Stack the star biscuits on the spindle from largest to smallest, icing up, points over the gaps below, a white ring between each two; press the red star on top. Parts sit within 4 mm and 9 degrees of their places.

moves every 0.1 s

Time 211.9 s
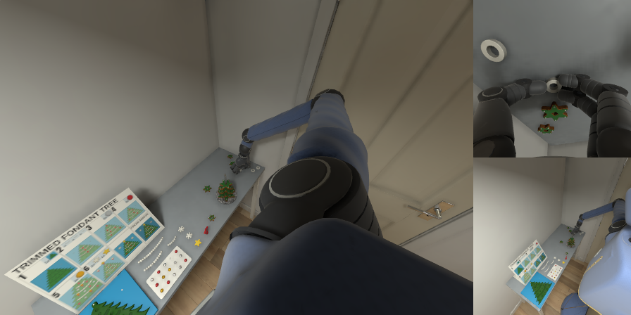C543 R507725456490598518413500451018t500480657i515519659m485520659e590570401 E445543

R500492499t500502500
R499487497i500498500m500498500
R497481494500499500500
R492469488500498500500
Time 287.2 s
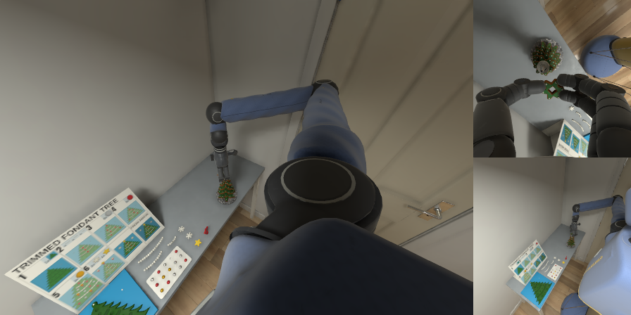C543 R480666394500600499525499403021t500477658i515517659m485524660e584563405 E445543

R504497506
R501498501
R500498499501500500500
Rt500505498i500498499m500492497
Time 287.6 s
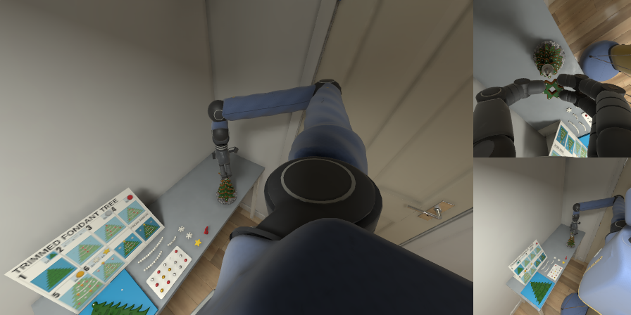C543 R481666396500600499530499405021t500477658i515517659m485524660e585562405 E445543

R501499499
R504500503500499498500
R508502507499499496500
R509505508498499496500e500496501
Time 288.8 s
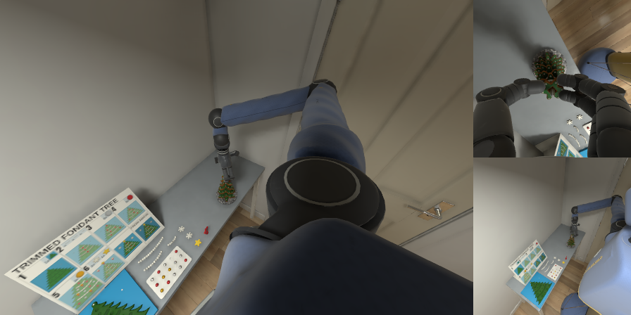C543 R485678400506600497532495405021t500477659i515517659m485523660e582563406 E445543

hold
R501499499
hold
Rt500504499m500494498
R501497498t500501500i500499500m500498500
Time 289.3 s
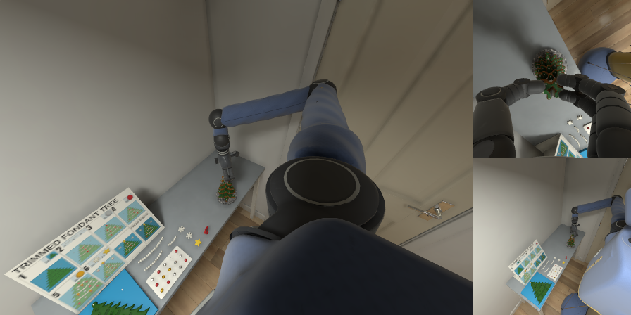C543 R485678401506600497532495405021t500477659i515517659m485523660e582563406 E445543

R500494498t500499500i500501500m500501500
R500488498t500498500i500503500m500502500
R500481497t500497499i500504500m500503499
R499479496t500495500i500508501m500505500
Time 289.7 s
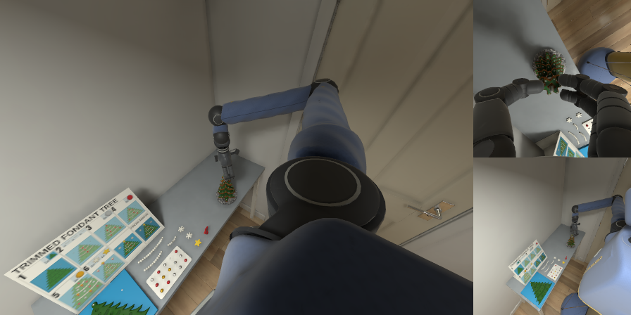C543 R485674400506600497532496405025t500475659i515519659m485525661e583562405 E445543

R497481493i500508501m500503500
R492485485m500501500e494496503
R488487477e487493506
R483493469500496500500e481494508
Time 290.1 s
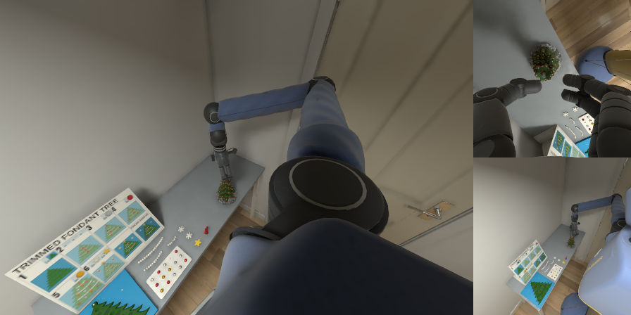C543 R482668395505600497532496405034t500471659i515526660m485528661e580560407 E445543

R479507457500486501500e473502510
R477521448500478501500e465510512
R477531445500475502500e458508513
R478535447500474502500e452508512
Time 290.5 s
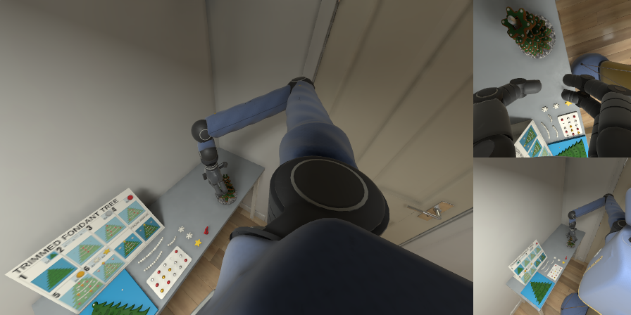C543 R472676375504600499557497418034t500471659i515527660m485528661e563562413 E445543

R479536449500474502500e453516510
R479538450500475502500e451523507
R479541450499476503500e451528503
R480541453499478503500
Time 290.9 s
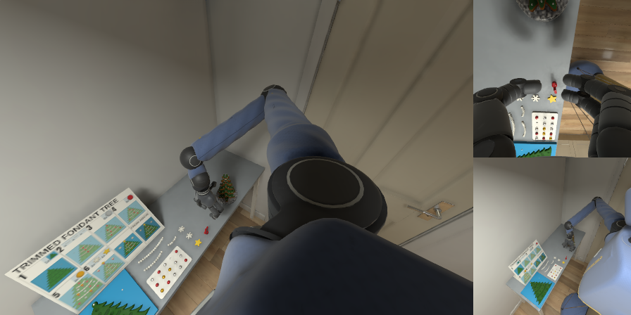C543 R462695352502600501585499448034t500471659i515527660m485528661e539571416 E445543

R483538459499481502500
R487532467499486502500
R491523480499492502500
R496515490500496501500
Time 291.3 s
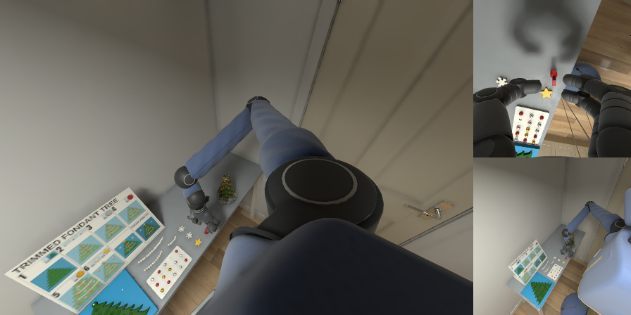C543 R457708341500600500593500464034t500471659i515527660m485528661e524583415 E445543

R499506496500498501500
hold
hold
hold
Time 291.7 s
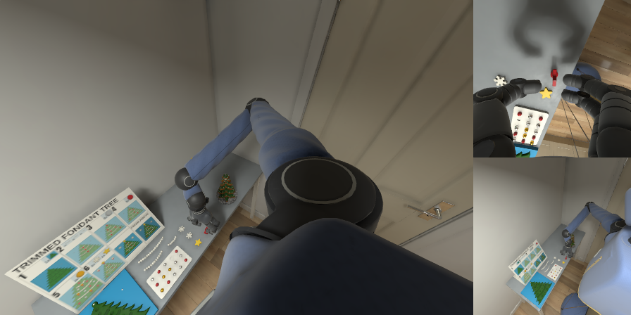C543 R456709340500600500594500465034t500471659i515527660m485528661e523584415 E445543

R502504498500496500500t500501500m500499500
R504511498500493500500
R504516498500495500500e504506498
R502518498
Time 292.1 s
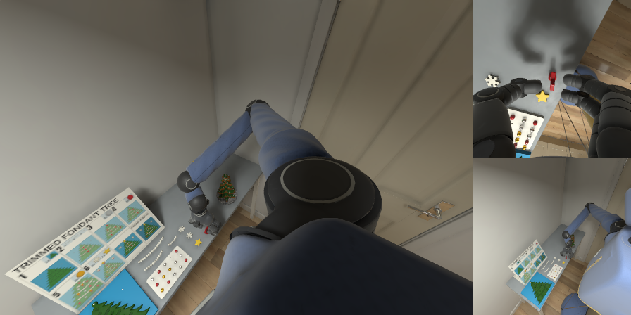C543 R457714340500600500596500471033t500472659i515527660m485527660e523586414 E445543

R500517499
R499515499
R500508498
hold
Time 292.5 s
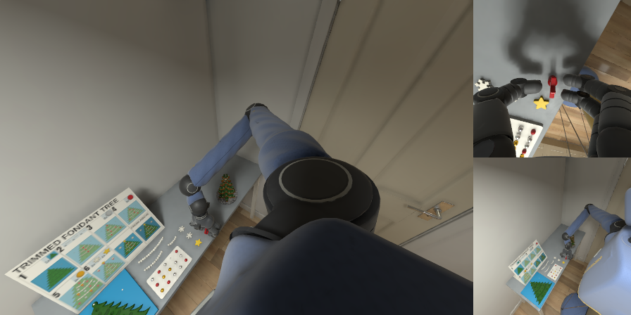C543 R457720340500600500596500471033t500472659i515527660m485527660e523590414 E445543

hold
Rt500504500i500496501m500495500
Rt500505500
Ri500495500m500494500
Rt500503500i500495500m500494500
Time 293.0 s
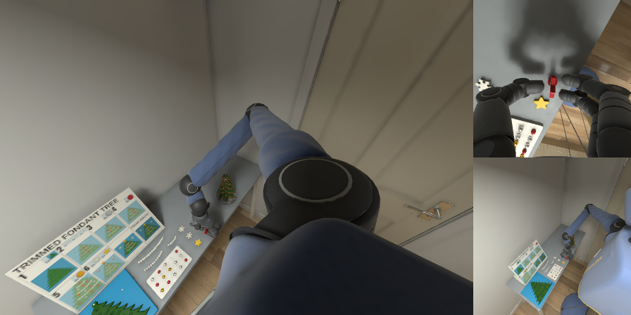C543 R457720340500600500596500471024t500476659i515523660m485522660e523590414 E445543

Rt500503500i500494500m500495500
Ri500495500m500494500
Rt500503500i500495500m500494500
Rt500504500i500495500m500494500
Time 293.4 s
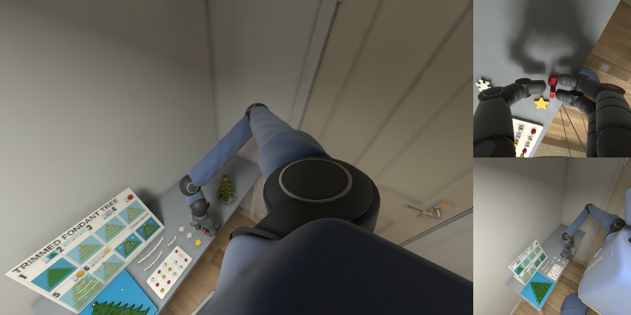C543 R457720340500600500596500471015t500479659i515517660m485516661e523590414 E445543

Rt500504500i500495500m500494500
Rt500504500i500495500m500494500
Rt500505500i500495500m500494500
Rt500500499i500494499
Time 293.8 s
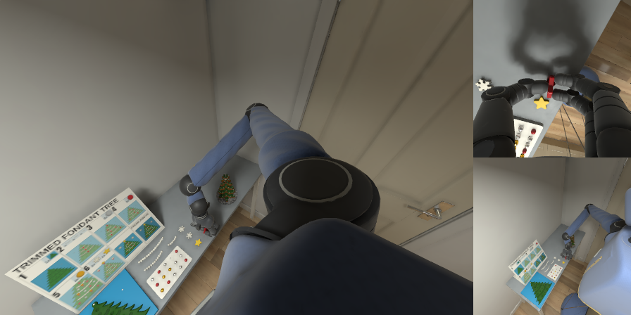C543 R457720340500600500596500471006t500483659i515512661m485510661e523590414 E445543

Rt500502498i500498498m500498498
Rt500505496i500497497m500496496
Rt500509495i500496496m500494495
Ri500495497
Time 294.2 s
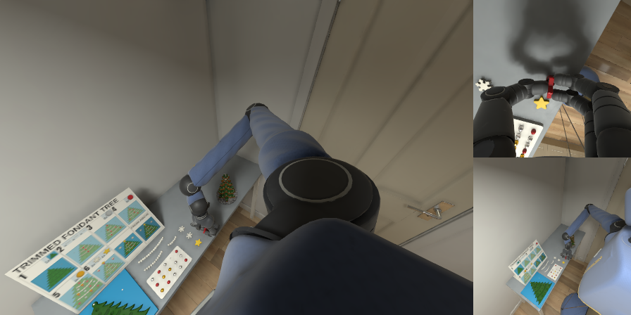C543 R457720340500600500596500471003t500484658i515511660m485508660e523590414 E445543

Rt500508496i500494497m500493497
hold
hold
R500498499
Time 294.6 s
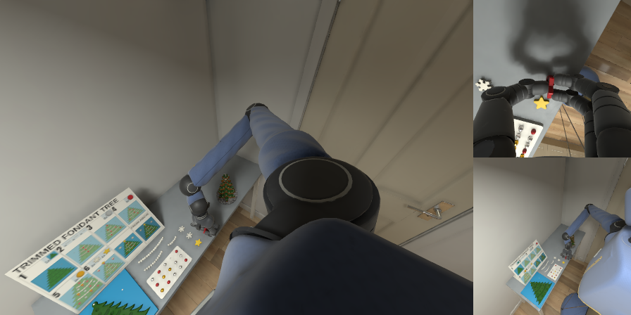C543 R457720340500600500596500471003t500484658i515511659m485508660e523590414 E445543

R500496499
R500494499
R501492499
R502488501
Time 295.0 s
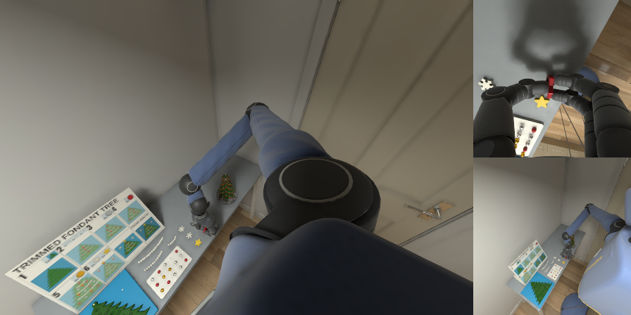C543 R457718340500600500596500471003t500484658i515511659m485508660e524589414 E445543

R504483505500501500500
R508474514
R513464523500502499500
R518455532500503499500e548465504
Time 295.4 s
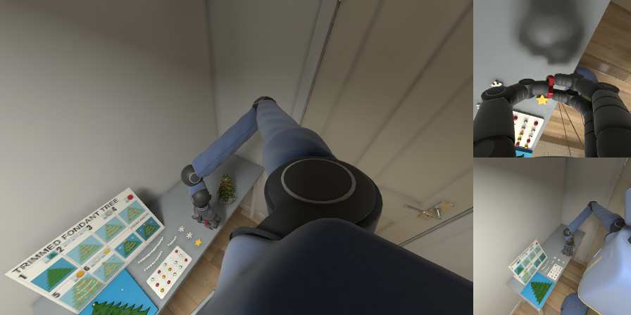C543 R460710345499600500595500470003t500484658i515511659m485508660e533581415 E445543

R520453537500504500500e556463500
R521451540501504500500e560464497
R521450540501505499500
R522451539500505499500
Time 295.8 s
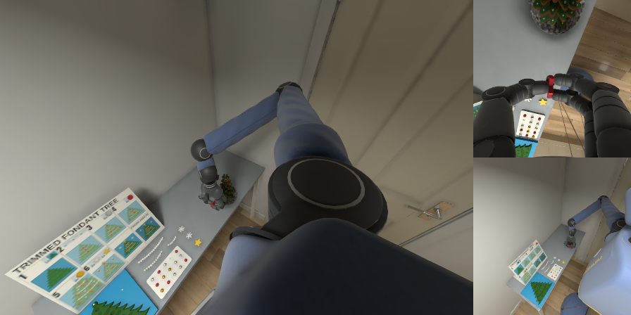C543 R468690361499600500594501465003t500484658i515511659m485508660e556566414 E445543

R521451540500505499500
R521454543500506499500
R521457545500506499500
R519465545501505499500
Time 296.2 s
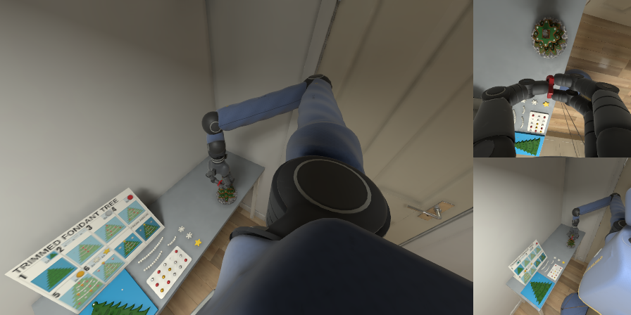C543 R477670379499600499590500457003t500484658i515511659m485508660e579558407 E445543

R516473542501504499500
R510483531
R506490519
R502495508
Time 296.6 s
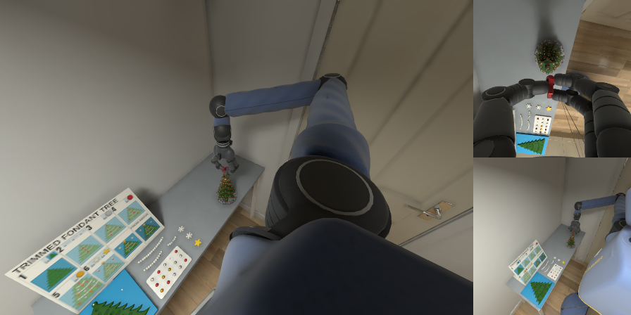C543 R483660395500600499588500453003t500484658i515511659m485508660e588557404 E445543

R501497502501501500500
hold
hold
Rt500507497m500493496
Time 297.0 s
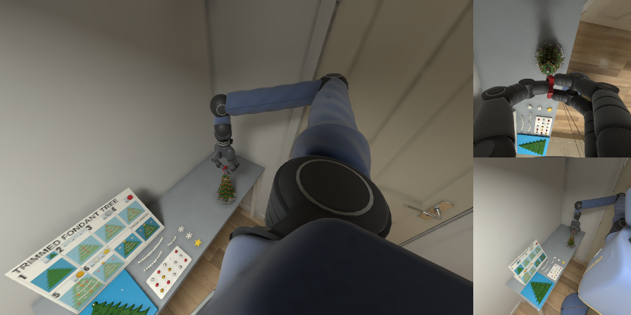C543 R484660397500600500588500452003t500484658i515511659m485508660e588557403 E445543

hold
R500499498
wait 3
R500502503
R499506508500501501500
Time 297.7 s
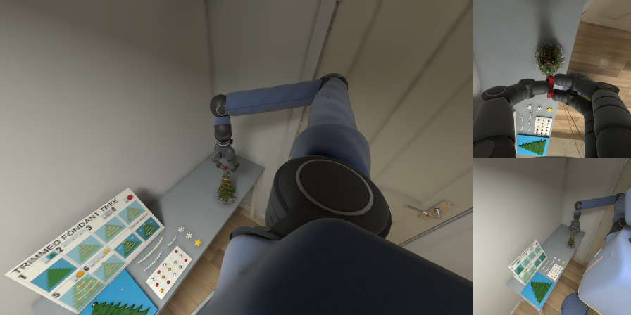C543 R484660397500600500588500452003t500484658i515511659m485508660e588557403 E445543

R499509507
R500510502
R500510499
R500510498
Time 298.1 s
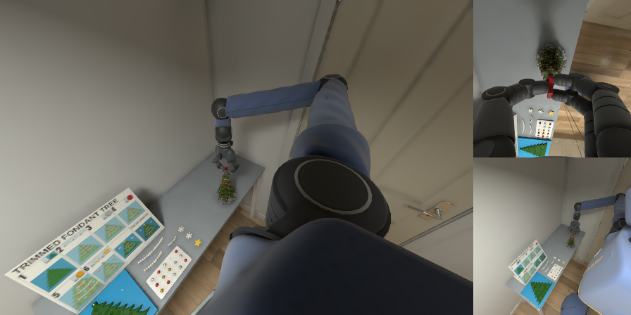C543 R484665399499600500587500451003t500484658i515511659m485508660e588558403 E445543

R500509498
R500509499
R500508499
R501507498
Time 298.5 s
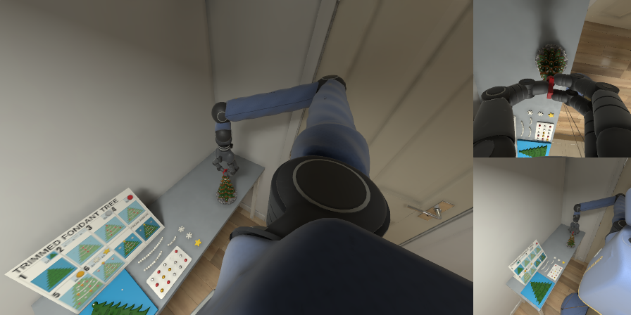C543 R484669400499600500587501451003t500484658i515511660m485508659e587558404 E445543

R501507498
R501508499
R501507499
hold
